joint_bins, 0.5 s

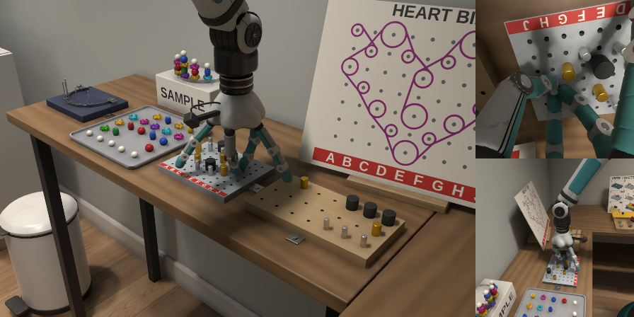R joints -1 55 89 0 36 -26, 643 15 837, 0 0 -100, 89 46 0, 6, tips 0 -11 147, 102 -34 138, 7 8 147, -7 9 147, -102 -33 138. Torso joints 756. Base. Camera 53 -538 1280, 64 60 -47, 68 -73 -1

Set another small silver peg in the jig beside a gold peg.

128 128 128 128 128 128 19 128 125 129 129 128 128 130 131 129 125 132 129 127 128 128 128 128 128 128
